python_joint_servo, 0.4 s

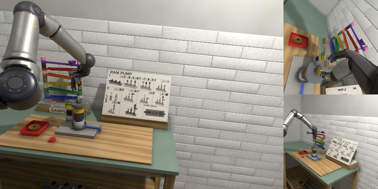R joints 140 1 -47 107 -96 57 64, 465 -347 265, 1 1 -100, 94 35 1, 42, tips 12 13 104, 20 67 105, 5 67 106, -8 34 55. Torso joints 800. Base. Camera -521 -266 611, 85 -40 -34, -40 -91 9
arm.servo_j([2.440, 0.010, -0.817, 1.870, -1.667, 0.999, 1.120])
arm.gripper.move(0.042)
arm.move_thumb(0.012, 0.013, 0.104)
arm.move_index(0.020, 0.067, 0.105)
arm.move_middle(0.005, 0.067, 0.106)
arm.move_ring(-0.008, 0.034, 0.055)
torso.move(0.800)
base.move(0.000, 0.000, 0.000)

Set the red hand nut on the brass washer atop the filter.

arm.servo_j([2.467, -0.055, -0.684, 2.108, -1.545, 0.968, 0.837])
arm.move_thumb(0.013, 0.012, 0.104)
arm.move_middle(0.005, 0.067, 0.105)
